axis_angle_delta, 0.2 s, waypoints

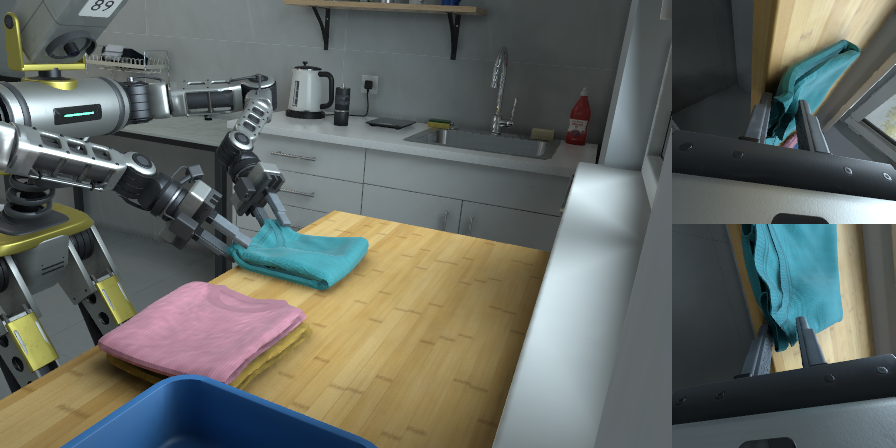R 541 -76 30, 73 37 -57, 62 -1 79, 28. L 542 60 30, 73 -38 -57, 61 0 79, 28. Base. Camera 1053 -855 386, -37 87 -31, 91 41 6

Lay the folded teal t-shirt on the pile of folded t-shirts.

right position: -0.4 0.0 -0.6; rotation: -0.53 -0.82 -0.23 0.3; gripper: 1.0
left position: -0.4 0.0 -0.4; gripper: 1.0
